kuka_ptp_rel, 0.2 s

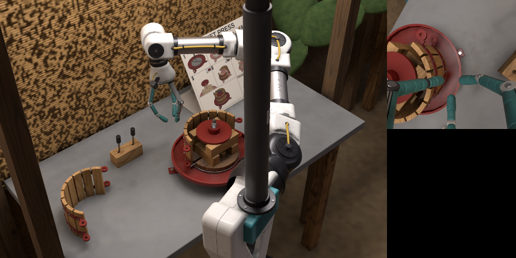R joints 121 63 -107 105 113 -102 53, 495 -370 198, -22 4 -98, 96 -18 -22, 30, tips 0 -21 200, 18 10 199, -19 10 200. Torso joints 314. Base. Camera -368 790 1422, 42 -62 -66, -84 -55 -1

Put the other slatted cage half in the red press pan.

PTP_REL {A1 -1.33, A2 -6.85, A3 0.28, A4 -1.72, A5 0.96, A6 2.56, A7 -0.08}
GRIP(29.8)
